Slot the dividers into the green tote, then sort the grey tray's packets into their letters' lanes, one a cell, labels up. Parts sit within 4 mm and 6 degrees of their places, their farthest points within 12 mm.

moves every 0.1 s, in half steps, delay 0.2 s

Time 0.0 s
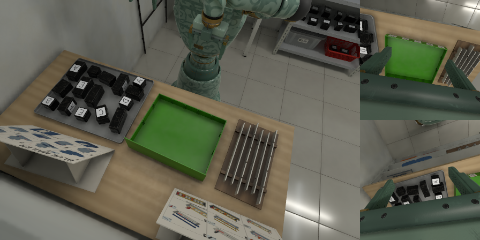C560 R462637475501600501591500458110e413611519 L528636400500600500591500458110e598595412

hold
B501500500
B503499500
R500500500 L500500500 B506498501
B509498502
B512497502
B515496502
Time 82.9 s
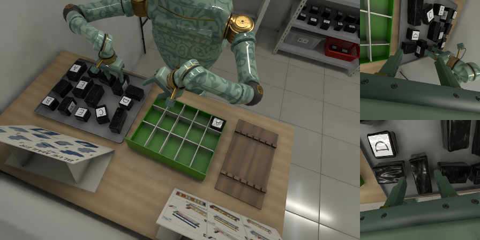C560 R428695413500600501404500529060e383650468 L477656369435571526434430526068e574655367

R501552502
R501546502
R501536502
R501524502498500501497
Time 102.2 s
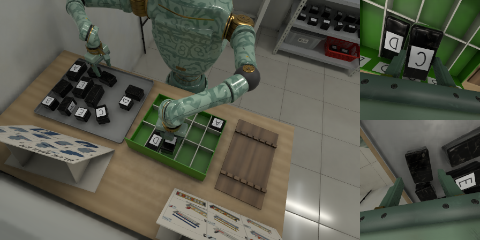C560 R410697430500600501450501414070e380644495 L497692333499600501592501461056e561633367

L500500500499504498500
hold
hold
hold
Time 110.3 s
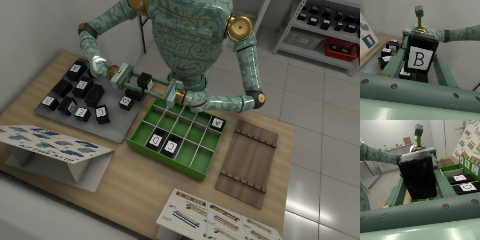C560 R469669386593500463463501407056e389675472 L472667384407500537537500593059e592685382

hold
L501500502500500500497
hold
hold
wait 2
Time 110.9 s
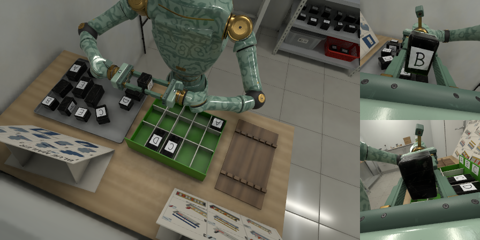C560 R469669386593501463463501407056e389675472 L472667384407500537537500593056e592685382

hold
hold
hold
R500498500499500498516
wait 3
R499500503 L502496499
R488500508 L513498496
R473500513 L526500490501500497500
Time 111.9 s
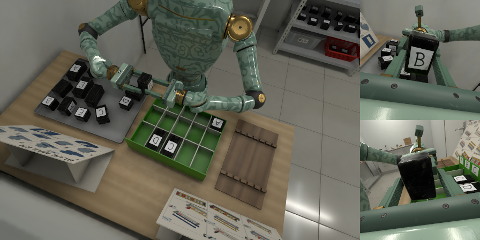C560 R468668386593500463463500407072e389675472 L472667384407500537537500593056e592685382

R449502523500500504500 L540506481507498483500
R425506534503500510500 L549514472513494467500
R417520549509500527500 L550522469519492453500
R418534560515498546500 L547528468523490442500
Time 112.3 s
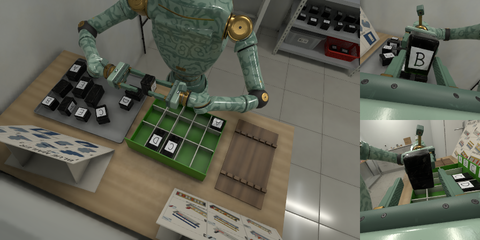C560 R461669389593502463463500407072e386671480 L479668381407507536536493593056e599679381

R420540563518498556500 L546528467524486439500
R420540563519498557500 L548528466521482439500
R419540566519496557500 L550528465520478439500
R417540567519496558500 L550526465520476439500
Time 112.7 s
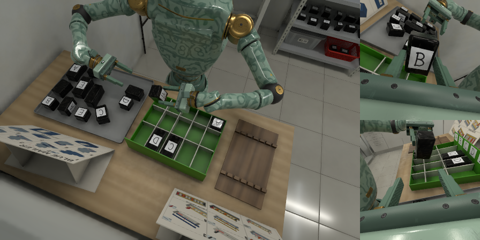C560 R443676402587534465463498407072e381656493 L489674374413538532520466592056e605663377

R414540566520496559500 L548526466519472442500
R411540565522498558500 L550526465515468444500
R412538567522498558500 L551526464511466444500
R411536568522496558500 L552524466509464445500
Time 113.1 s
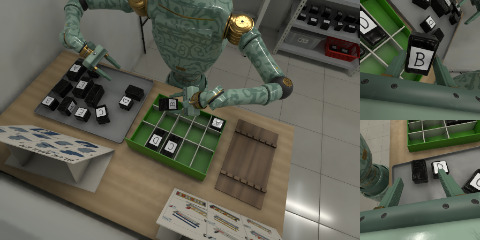C560 R423685417562574475466497406072e381648502 L500681366434571524480452585056e605652374

R411534568522496558500 L551522467507460446500
R411532568521496557500 L551522464503458445500
R415528563520496555500 L552520466497458448500
R423524557519496549500 L551520467494456452500
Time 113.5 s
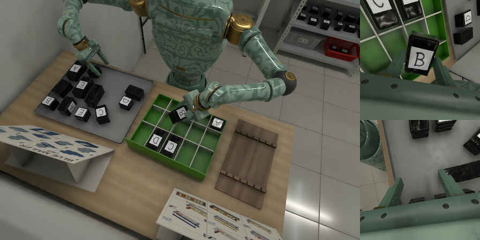C560 R407692429533594487469498405072e382643508 L510686359458589515444461573056e601643372

R443518543516496537500 L549518468493458454500
R462510527510498524500 L544516472493464459500
R482504513 L532510480494474470500
L519506489495484480500
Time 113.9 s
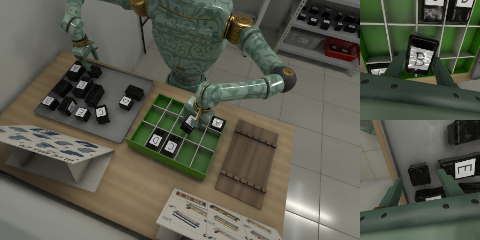C560 R393696440504600499472500404072e383642512 L521690352488599503415488552056e596637370

R501500502501500502500 L509502496497492490500
hold
hold
R500498500
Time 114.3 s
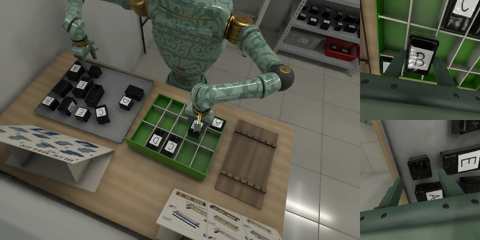C560 R392697441500600500472500404072e383642512 L524692349501600500409501542056e594635369

R500500500 L499500503
R498506501 L501508502501500502500
R498518501 L503520501
R496532502500502500500 L503534501499500503500
R496544502 L501546502
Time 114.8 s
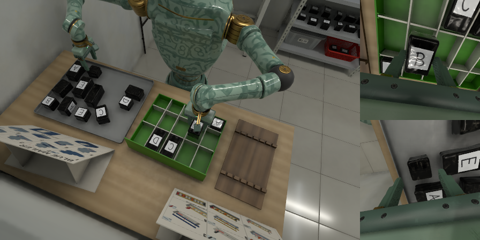C560 R392698441500600500472500404072e383642512 L524693349500600500409500542056e594637369

R497548504500502500500 L501552502
R499544503 L501550502
R501534502 L501536502
R500522500500500500497 L501520502500500500505
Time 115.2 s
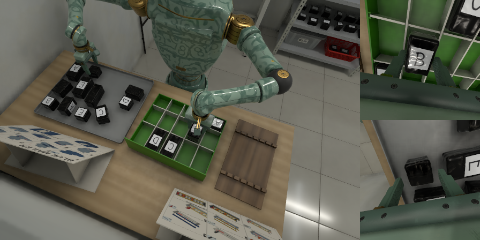C560 R391707441500600501471501404072e383643511 L525703349499600500409499542056e595642369

R500510500 L500508500
R501502502500500500497 L500502500
hold
R500500500498500501497
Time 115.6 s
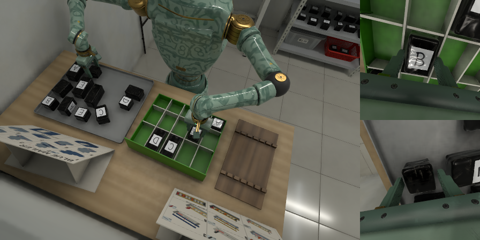C560 R391711441500600501471501404065e383644511 L525707349499600500409499542061e594644369

R500500500
R501498502500500500497
R501498502
R502498499500500500497
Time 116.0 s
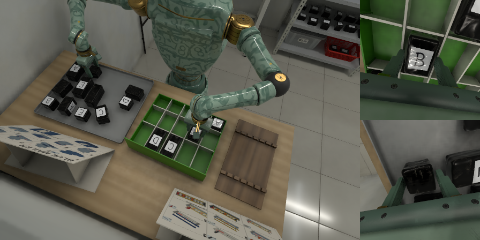C560 R391711441500600500471500404060e383644511 L525707349499600500409499542061e594644369

hold
R500500500500500500497
hold
R501500502500500500497
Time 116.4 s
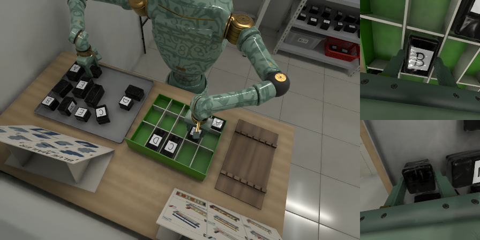C560 R391711441500600500471500404056e383644511 L525707349499600500409499542061e594644369

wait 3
R500498500
R500488500 L500490500
R500472500 L499476503
R501446502 L495452507503500505500
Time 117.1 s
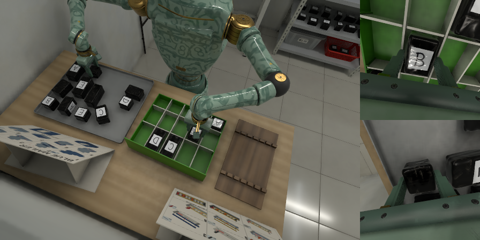C560 R391710441500600500471500404056e383644511 L525707349499600500409499542061e594643369

R504424498499500498500 L486438513504500513500
R526422485496500487500 L468444526512498530500
R551432468489502472500 L448458540519498544507
R575450453484502459500 L439466549523498551500
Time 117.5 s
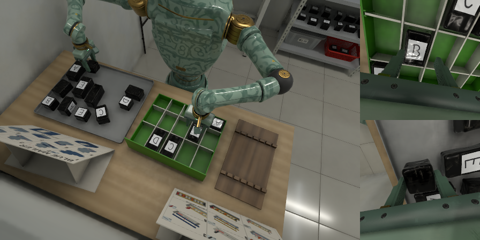C560 R393697440504600499471500404056e383642511 L521696352488599504410488541061e597641370

R588466444483502451500 L438468550522498554500
R596472440481504447500 L436466551523498556500
R597472440481504447500 L438464550524498555500
R596470440481504447500 L440462551524498555500
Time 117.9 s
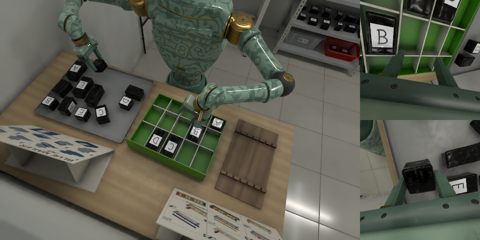C560 R413688427539591485468498405056e382644507 L506688364449584520424445534068e603650373

R594470441480504445500e496516473 L440460551524498555500
R594468441480504445500e496516473 L442460550524500555500
R594466441480504445500 L442458550524500555500e504558518
R592466442480502445500 L442458550525498557500e496564520
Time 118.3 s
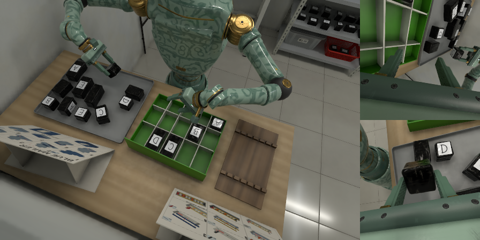C560 R430682416566570474466498406056e381648500 L496680373425558530447419524068e606661376

R590466443480502445500 L445458547524498555500
R588466444481504447500 L448460545523500551500
R586466443481504447500 L456464541520500546500
R579468448483502451500 L468472531515500535500
